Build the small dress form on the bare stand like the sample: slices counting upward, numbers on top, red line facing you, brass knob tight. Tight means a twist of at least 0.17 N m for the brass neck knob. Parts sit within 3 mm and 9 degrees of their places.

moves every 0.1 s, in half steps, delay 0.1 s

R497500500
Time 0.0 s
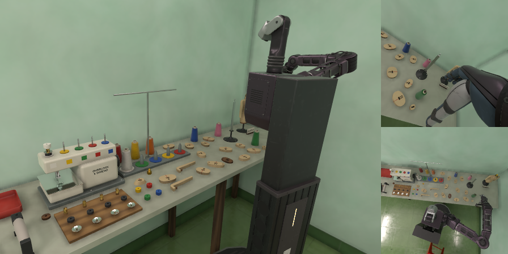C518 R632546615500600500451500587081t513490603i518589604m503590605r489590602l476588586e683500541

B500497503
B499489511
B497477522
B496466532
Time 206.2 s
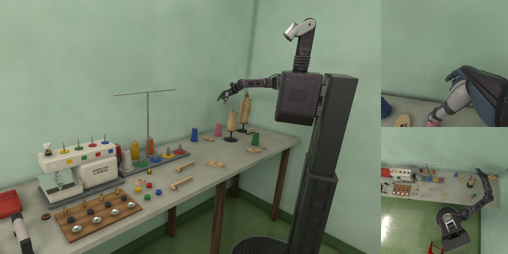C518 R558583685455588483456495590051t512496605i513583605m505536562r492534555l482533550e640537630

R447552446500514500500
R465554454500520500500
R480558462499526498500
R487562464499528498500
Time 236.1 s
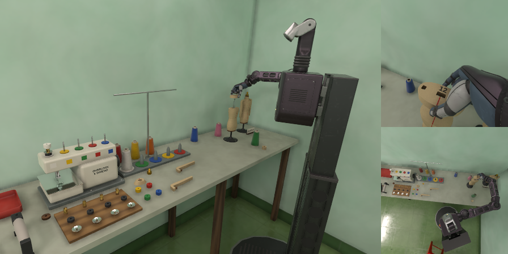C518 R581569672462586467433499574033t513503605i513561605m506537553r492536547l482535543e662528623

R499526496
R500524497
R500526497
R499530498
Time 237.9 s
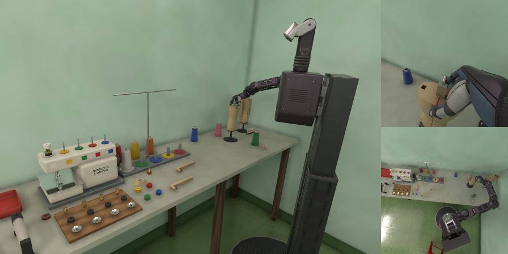C518 R581588672463587468433499574035t514502605i513562605m506537553r492536547l482535543e658531625

R519454518498498501500t499494500i500513500m500499504r500499504l500500501
R505442509500498500500t499499500m500500505r500499503l500498505
R477444483503498497500t499504500i500507500m500500505r500498506l500499503
R438456451505498493500t500507500m500500505r500500503
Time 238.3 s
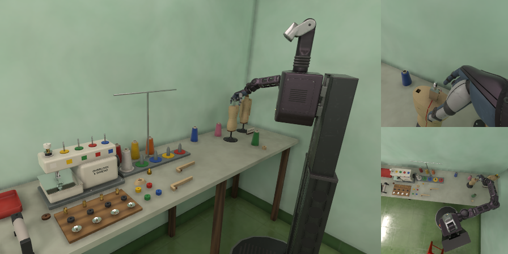C518 R583580675464588468432499574046t513497605i513575605m506537557r492535550l482534546e660529624

R410470428506496492500m500500504r500500503l501499502
R394484412506496492500t500502500m500500503r500500502l501499503
R393498405506496495500r500499502
R399510400506496495500
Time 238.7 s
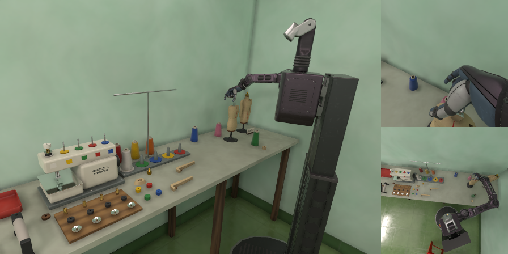C518 R568575663469590470431500572041t513503605i513575605m506537561r492534554l482533548e656529626

R406520396506496495500r500500501l500500501
R415532394505496496500e438516517
R422544390503494497500e435516514
R432552389503494497500e431520510
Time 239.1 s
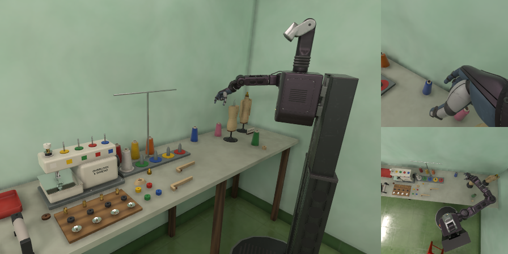C518 R549579643473593473429500570041t513503605i513575605m505537562r492534555l482533550e645533629

R440560390503494497500e432526507
R445564389e425532502
R448566389502496499500e419542496
R449568388503498497500
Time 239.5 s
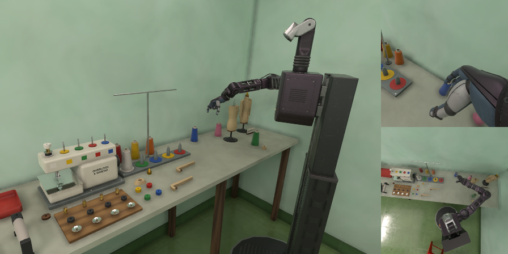C518 R537590621476593474426500567041t513503605i513575605m505537562r492534555l482533550e630538631

R449568390
R448566389503502497500
R448568389503502497500
R446568390505504496500e400562447
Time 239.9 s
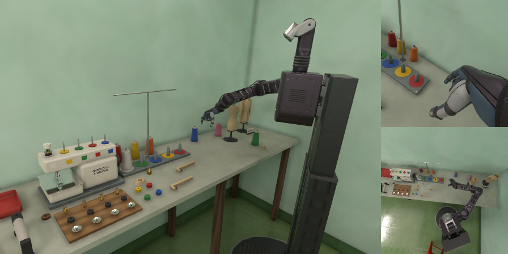C518 R526604599478594475426500567041t513503605i513575605m505537562r492534555l482533550e611549627

R446570390505506496500e399560434
R447570392505508496500e404560422
R447574392505508496500e412562409
R450580398505508496500e423558403
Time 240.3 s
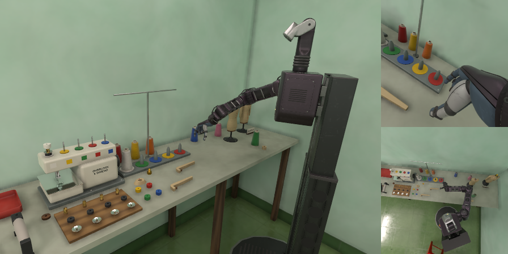C518 R514620574480596479429500570041t513503605i513575605m505537562r492534555l482533550e587565609

R452584406505506496500
R462578430
R476564455502502499500
R490538480
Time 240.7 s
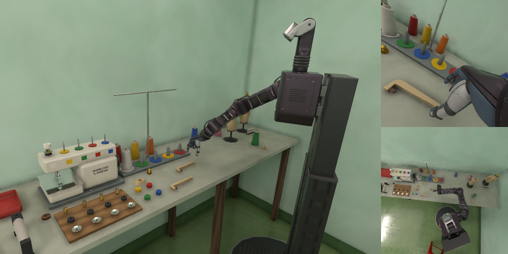C518 R505636558482597482431500573041t513503605i513575605m505537562r492534555l482533550e577575592

R498514494
hold
hold
hold
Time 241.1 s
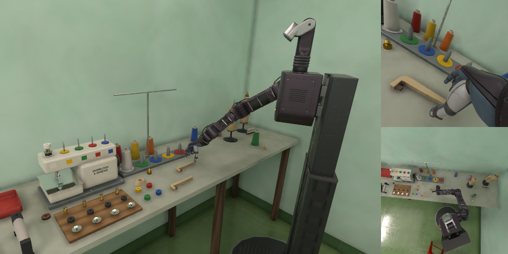C518 R504640557482597482432500573041t513503605i513575605m505537562r492534555l482533550e577576590

hold
hold
R503498500
hold
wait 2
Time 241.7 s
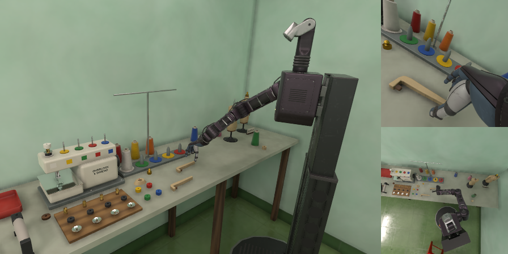C518 R504640557482597482432500573041t513503605i513575605m505537562r492534555l482533550e577576590

R498508494t500503500i500496500
R495516494
R493520492501498502500t500503500i500496500
R493520495t500503500i500496500
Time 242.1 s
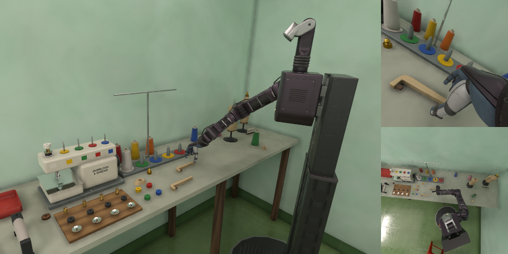C518 R504642557482597482431500573037t513505605i513572605m505537562r492534555l482533550e577576589

R495518494500498500500i500496500
R495516494500498500500t500503500i500495500
R496516495t500503500i500495500
R496514495t500503500i500495500
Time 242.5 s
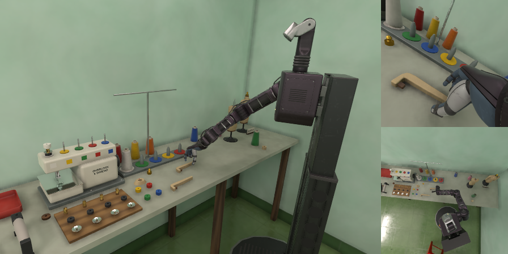C518 R502645556482597482430500572031t513508605i513567606m505537562r492534555l482533550e576578586

R498512494t500504500i500495500
R499510496t500504500i500495500
R500510497t500504500i500495500
R500508497t500505500i500494500e496498495
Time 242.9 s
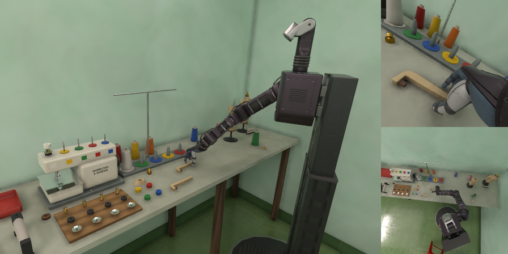C518 R502648555481597482430500572023t513513605i513561606m506537562r492534555l482533550e576579584

R500506497t500505500i500494500
Rt500505500i500494500
R500500497498500501500t500505500i500494500
Rt500505500i501494500
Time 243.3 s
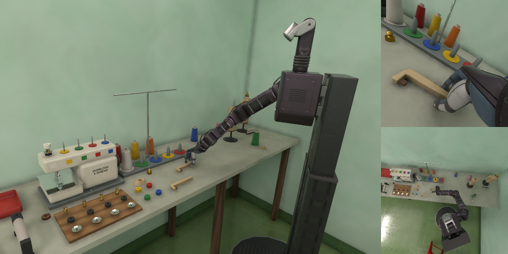C518 R502649555481597482430500572014t513518605i513553606m506537562r492534555l482533550e576579583

R502500499497500503500t500506500i501494500
Rt500506500i501494500
R502500499497500503500t500506500i501494500
Rt500505499i501494498
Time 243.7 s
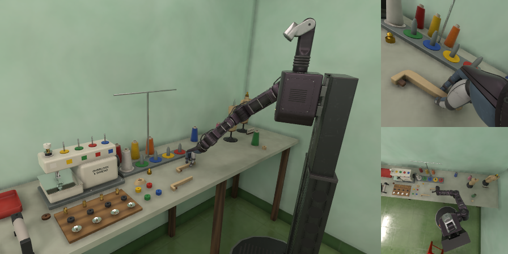C518 R502649555480596480430500572006t513524605i514548606m506537562r492534555l482533550e576579584

R502500499498500504500t501512496i502487494m500500498r500500498l500500498
Rt501520492i503480490m500500497
R500500500497500503500t502522492i503480490r500500497l501500498
Rt502522492i503479490m500500497l501501498
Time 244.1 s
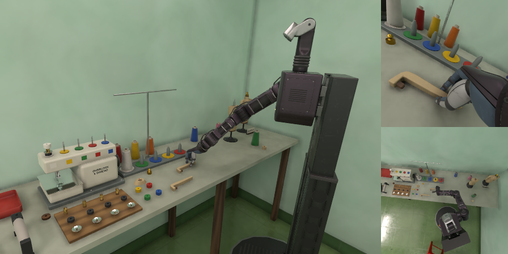C518 R502649555478595479430500572004t512525604i514546605m506537559r492534553l482533548e577580585

R502498499498500501500r500500498
Rt504522492m500500497r500500498l500500498
hold
R500500497i503479490m500500497r499500498l500500498
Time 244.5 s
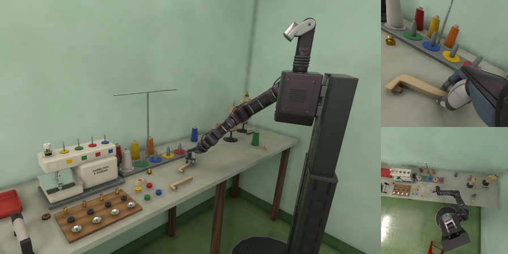C518 R502649555477595478430500572004t512525604i515546606m506537557r492534551l483533546e578580585

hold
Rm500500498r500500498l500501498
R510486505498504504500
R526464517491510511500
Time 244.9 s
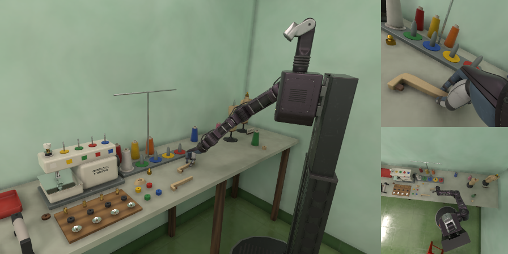C518 R502649555477595478430500572004t512525604i514546606m506537554r492534549l482534544e578580585

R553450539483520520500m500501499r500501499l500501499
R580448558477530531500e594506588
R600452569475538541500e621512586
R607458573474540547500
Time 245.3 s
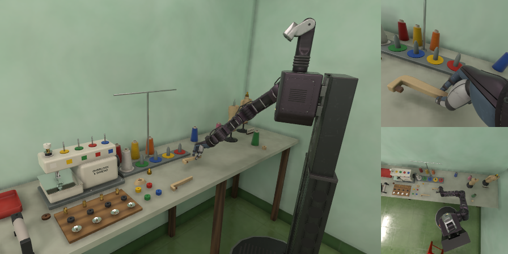C518 R513640564459587472443499582004t512525604i514546606m506538553r492535548l482535543e589580598

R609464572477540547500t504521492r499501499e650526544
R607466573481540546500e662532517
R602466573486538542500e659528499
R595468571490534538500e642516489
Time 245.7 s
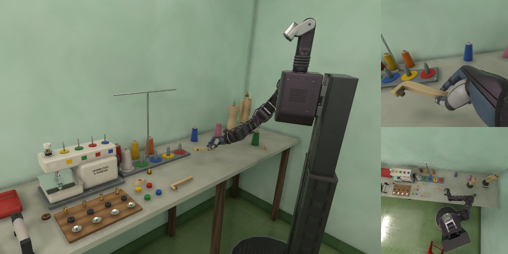C518 R535630581425562478470498596004t513525604i514546606m506538553r491536547l482535543e625586607

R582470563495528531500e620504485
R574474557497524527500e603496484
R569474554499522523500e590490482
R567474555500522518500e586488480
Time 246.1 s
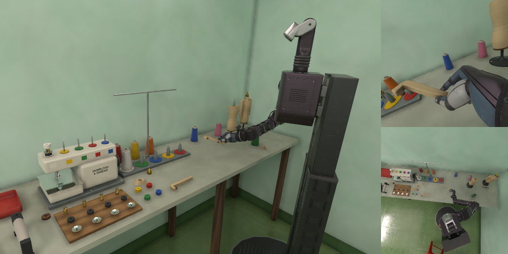C518 R549625592413548488486498599004t514525604i514546606m506538553r491536547l482535543e642586606

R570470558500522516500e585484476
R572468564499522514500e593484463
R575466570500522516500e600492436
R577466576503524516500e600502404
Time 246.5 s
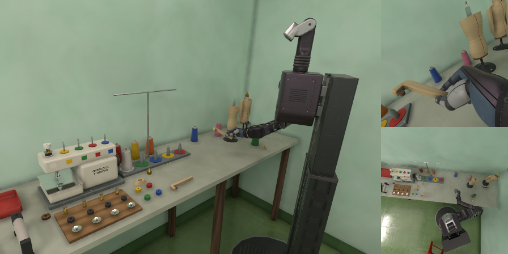C518 R563618605408538501500498600004t514525604i514546606m506538553r491536547l482535543e660583601

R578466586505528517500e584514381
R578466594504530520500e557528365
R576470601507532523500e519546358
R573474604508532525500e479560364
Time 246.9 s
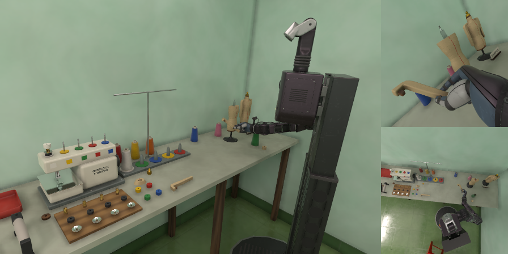C518 R578611623405526519519497598004t514525604i514546606m506538553r491536547l482535543e677585580

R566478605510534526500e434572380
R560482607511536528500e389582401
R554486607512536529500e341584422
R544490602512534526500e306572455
